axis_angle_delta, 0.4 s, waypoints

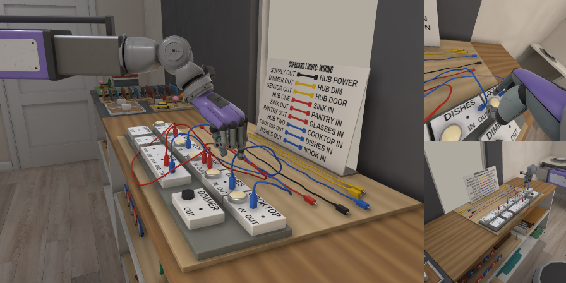R 618 -416 977, 12 5 -99, 35 -94 0, 9, tips 15 27 122, 15 68 123, 6 35 86, -9 31 78, -18 32 69. Base. Camera 224 -963 1212, 51 81 -30, 84 -54 -1

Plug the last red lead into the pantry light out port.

position: 4.3 -2.1 5.2; rotation: -0.34 0.59 0.73 22.2; gripper: 0.8; thumb: 0.1 0.2 0.0; index: 0.0 -0.2 0.0; middle: 0.0 0.1 0.0; ring: 0.0 0.0 -0.1; little: 0.0 0.0 0.1
base: 0.0 0.0 0.0
